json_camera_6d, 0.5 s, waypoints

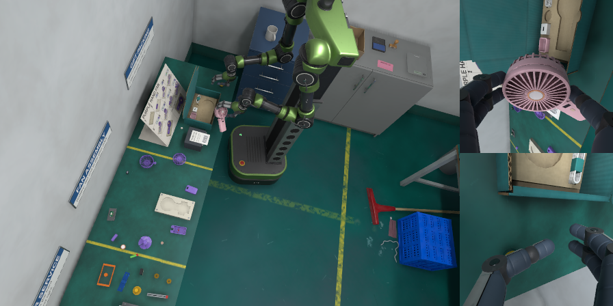R -74 -468 2219, -60 33 73, -80 -29 -53, 20, tips 0 12 133, 12 49 147, -12 49 147. L -43 -254 1959, -81 9 58, 54 50 68, 74, tips 0 47 145, 12 -44 147, -12 -45 147. Base. Camera 2666, 14 -43 -89
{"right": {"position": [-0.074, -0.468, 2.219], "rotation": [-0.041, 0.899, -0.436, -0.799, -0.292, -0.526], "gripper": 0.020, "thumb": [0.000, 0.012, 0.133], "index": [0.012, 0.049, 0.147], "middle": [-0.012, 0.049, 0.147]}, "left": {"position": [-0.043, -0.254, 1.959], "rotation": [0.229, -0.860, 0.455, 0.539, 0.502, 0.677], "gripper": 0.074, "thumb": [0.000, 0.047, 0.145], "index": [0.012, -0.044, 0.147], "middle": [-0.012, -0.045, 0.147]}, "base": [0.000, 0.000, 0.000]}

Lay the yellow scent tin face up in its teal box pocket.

{"right": {"position": [-0.020, -0.496, 2.287], "rotation": [0.029, 0.903, -0.429, -0.880, -0.181, -0.438], "gripper": 0.020, "thumb": [0.000, 0.012, 0.133], "index": [0.012, 0.049, 0.147], "middle": [-0.012, 0.049, 0.147]}, "left": {"position": [-0.043, -0.254, 1.959], "rotation": [0.228, -0.860, 0.457, 0.538, 0.502, 0.677], "gripper": 0.060, "thumb": [0.000, 0.031, 0.144], "index": [0.012, -0.032, 0.146], "middle": [-0.012, -0.033, 0.146]}, "base": [0.000, 0.000, 0.000]}
